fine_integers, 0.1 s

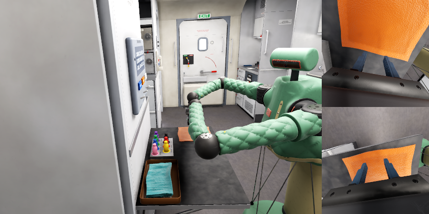R 584 -387 60, 0 0 -100, -100 1 0, 48. L 592 -171 62, 0 1 -100, -100 1 0, 48. Base. Camera 776 1134 694, 4 -95 -31, -100 -2 -5
58391,-38676,6037,-22079,22302,1,4826,59191,-17126,6225,-22036,22334,77,4839,0,0,0

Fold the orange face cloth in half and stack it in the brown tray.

58227,-39394,4054,-22077,22315,-34,4826,59037,-17934,4168,-22043,22340,22,4839,0,-1,0
